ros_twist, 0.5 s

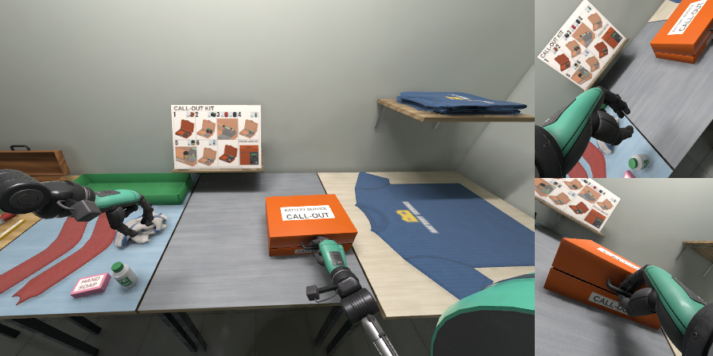R 416 -287 866, 61 1 -79, 77 -26 59, 0, tips 17 46 122, 24 58 126, 6 54 124, -10 43 56, -22 42 51. L 494 203 1057, 1 -1 -100, -82 57 -1, 22, tips 15 -28 124, 23 -65 126, 6 -66 126, -10 -40 66, -21 -39 59. Base. Head -16 33. Camera 116 -25 1424, 78 -23 -58, -28 -96 1

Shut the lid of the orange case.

right_twist: {linear: {x: 0.000, y: -0.001, z: -0.008}, angular: {x: 0.00, y: 0.00, z: 0.00}}
right_gripper: {position: 0.000}
right_thumb: {thumb_x: -0.003, thumb_y: -0.001, thumb_z: 0.000}
right_index: {index_x: 0.000, index_y: -0.003, index_z: -0.001}
right_middle: {middle_x: 0.000, middle_y: 0.000, middle_z: 0.000}
right_ring: {ring_x: 0.000, ring_y: 0.000, ring_z: 0.000}
right_little: {little_x: 0.000, little_y: 0.000, little_z: 0.000}
left_twist: {linear: {x: 0.000, y: 0.000, z: 0.000}, angular: {x: 0.00, y: 0.00, z: 0.00}}
left_gripper: {position: 0.022}
left_thumb: {thumb_x: 0.000, thumb_y: 0.000, thumb_z: 0.000}
left_index: {index_x: 0.000, index_y: 0.000, index_z: 0.000}
left_middle: {middle_x: 0.000, middle_y: 0.000, middle_z: 0.000}
left_ring: {ring_x: 0.000, ring_y: 0.000, ring_z: 0.000}
left_little: {little_x: 0.000, little_y: 0.000, little_z: 0.000}
cmd_vel: {linear: {x: 0.000, y: 0.000}, angular: {z: 0.000}}
head: {pan: 0.00, tilt: 0.00}
